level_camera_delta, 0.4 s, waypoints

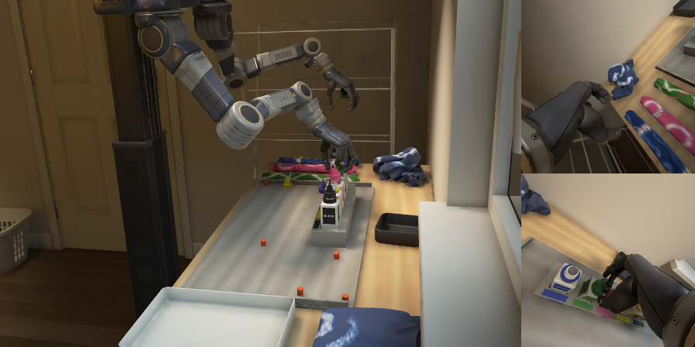R 197 526 1607, -1 100 -1, 94 1 -33, 38, tips 15 20 124, 24 73 126, 6 73 126, -10 41 61, -21 39 54. L 268 446 2051, 0 100 0, -88 0 47, 60, tips 15 -9 124, 24 -84 125, 7 -84 125, -10 -40 66, -22 -39 60. Base. Camera 674, -2 32 95, 100 5 0

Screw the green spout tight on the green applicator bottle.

R500501502501404500499t500501500i500499499m500500500r500500502l500500503 L500501501500499500501t500500500i500500500m499499500r500500500l501500500 B500500500
